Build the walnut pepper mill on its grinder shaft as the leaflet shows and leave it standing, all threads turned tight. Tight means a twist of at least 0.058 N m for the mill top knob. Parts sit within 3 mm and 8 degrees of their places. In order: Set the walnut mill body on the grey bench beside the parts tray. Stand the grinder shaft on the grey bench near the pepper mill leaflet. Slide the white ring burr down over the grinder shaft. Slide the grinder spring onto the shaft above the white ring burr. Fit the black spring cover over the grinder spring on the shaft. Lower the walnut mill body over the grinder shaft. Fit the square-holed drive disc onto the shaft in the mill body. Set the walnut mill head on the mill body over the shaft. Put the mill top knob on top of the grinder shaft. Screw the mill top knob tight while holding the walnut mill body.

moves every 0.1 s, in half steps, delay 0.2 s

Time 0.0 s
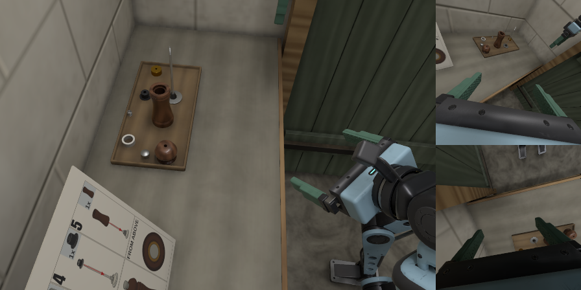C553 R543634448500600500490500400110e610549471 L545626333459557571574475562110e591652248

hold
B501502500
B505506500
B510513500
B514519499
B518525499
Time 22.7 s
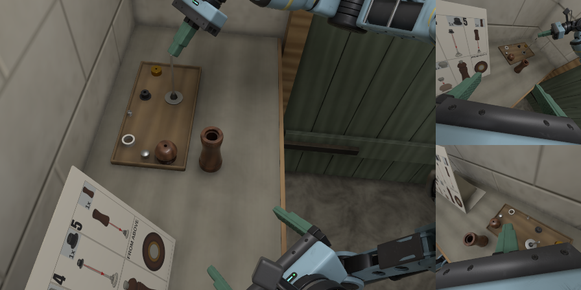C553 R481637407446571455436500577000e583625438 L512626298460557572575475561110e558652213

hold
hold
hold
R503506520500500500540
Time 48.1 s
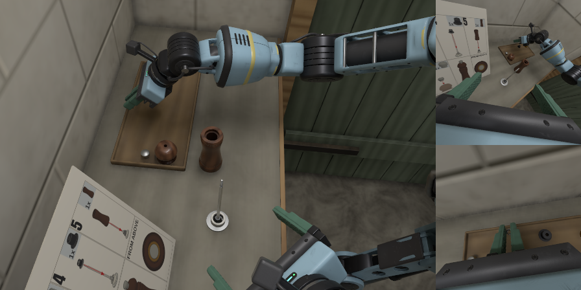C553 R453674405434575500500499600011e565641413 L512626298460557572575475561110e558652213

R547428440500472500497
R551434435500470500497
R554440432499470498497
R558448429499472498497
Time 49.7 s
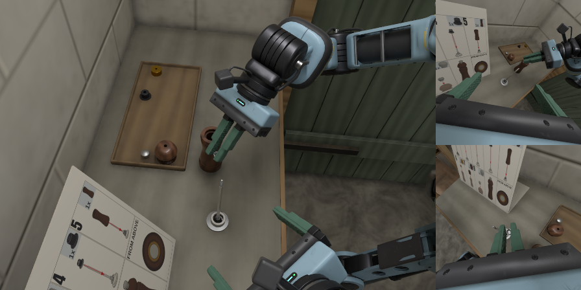C553 R506645343454576454428499570011e575644418 L512626298460557572575475561110e558652213

R512502486
R503500495500498500500
hold
R500500500
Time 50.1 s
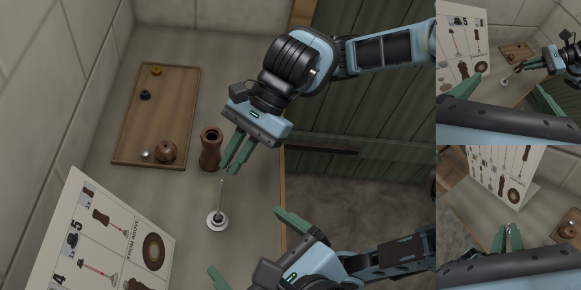C553 R509645339456576451426500567011e575645416 L512626298460557572575475561110e558652213

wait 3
R495500494
R489500489
R485500484
R485502484
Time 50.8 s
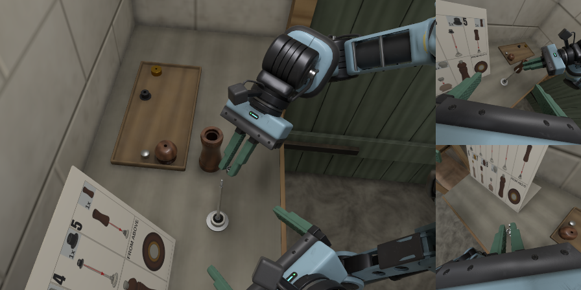C553 R508645338456576451426500567011e573645415 L512626298460557572575475561110e558652213

R490504490
R493504495
R498506497
R499510498
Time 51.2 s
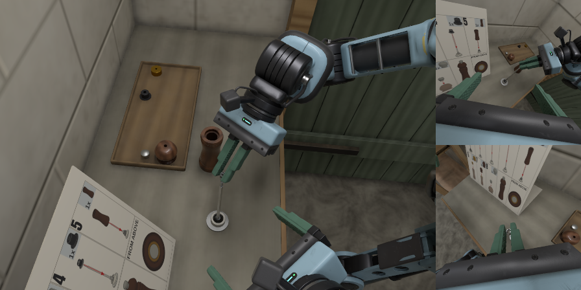C553 R506646335456576451426500567011e571645412 L512626298460557572575475561110e558652213

R500514500498500501497
R501518502498500501497
R501530502500500500500
R500542500500500500497
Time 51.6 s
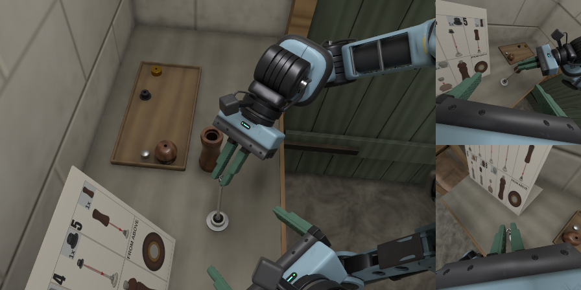C553 R506649335456575451426500567011e573647413 L512626298460557572575475561110e558652213

R500556500500500500497
R500564500
R501568502
R501568502
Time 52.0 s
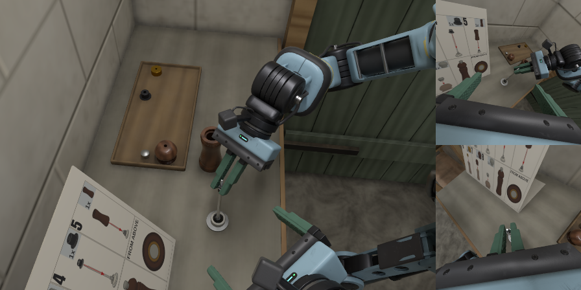C553 R506660335456575451425500567011e579650413 L512626298460557572575475561110e558652213

R500568500
R500568500
R500566500
R500562500
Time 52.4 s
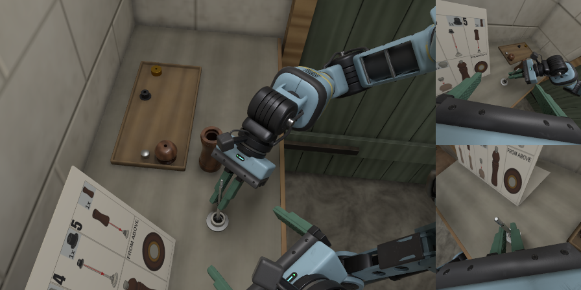C553 R506675335456575451425500567011e585653412 L512626298460557572575475561110e558652213

R502548499
R503534500
R501518502
hold
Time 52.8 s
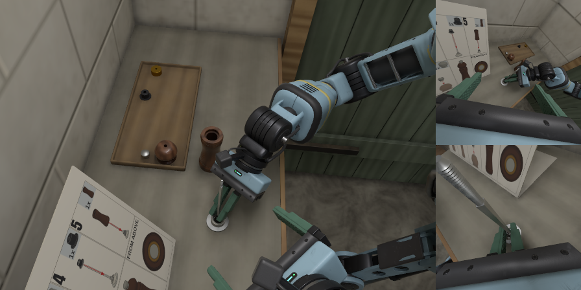C553 R506686335456575451425500567011e589656411 L512626298460557572575475561110e558652213

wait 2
R500502500
R500502500502500499517
hold
R498500501
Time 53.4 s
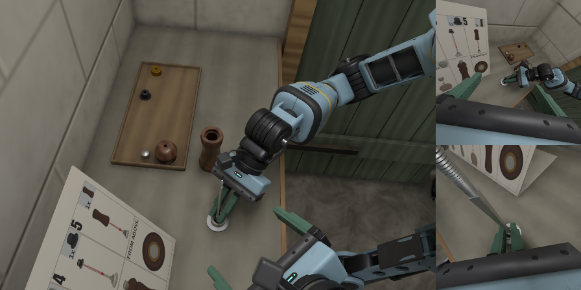C553 R506686335456575451425500567011e589656411 L512626298460557572575475561110e558652213

hold
R502498503
R516496518500504500500
R531492537500508500500
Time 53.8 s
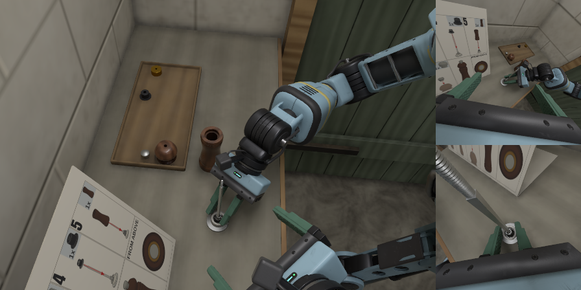C553 R506686335456575451425500567028e589655411 L512626298460557572575475561110e558652213

R546486555500512500500
R557482567498516501500
R560480577500516503500
R555480584500516503507
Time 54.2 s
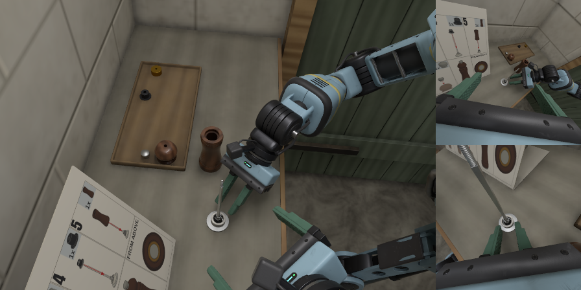C553 R513684345453575454430500572028e601652421 L512626298460557572575475561110e558652213

R535480587498518501500
R512480590498520501500
R483482595500522503500
R461486596500524503500
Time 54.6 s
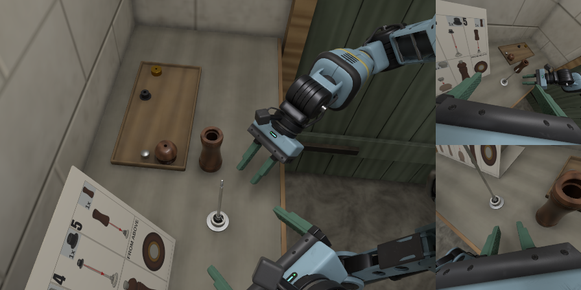C553 R523679363446574460441500581035e615641433 L512626298460557572575475561110e558652213

R448488596498524501500
R444488594500524500500
R442488594501522502500
R443488593500522503500
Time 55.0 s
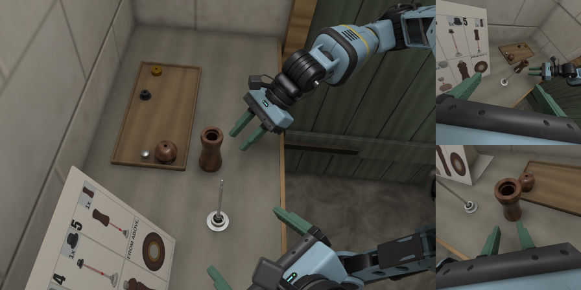C553 R515676384439573470456500590035e615635438 L512626298460557572575475561110e558652213

R443488593500522503500
R443488593500522503500
R440490593500524503500
R437492588500526503500
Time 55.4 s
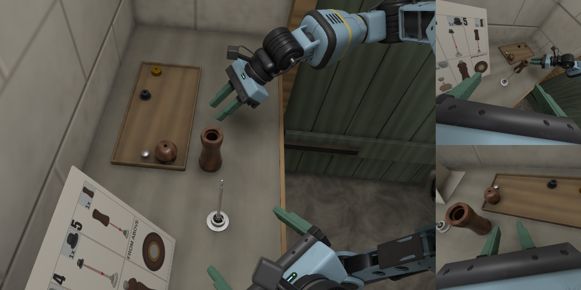C553 R502674405433572480471499596035e611633439 L512626298460557572575475561110e558652213

R427500575500524503500
R416508561500520503500
R408518542500518500500
R405524524500518500500
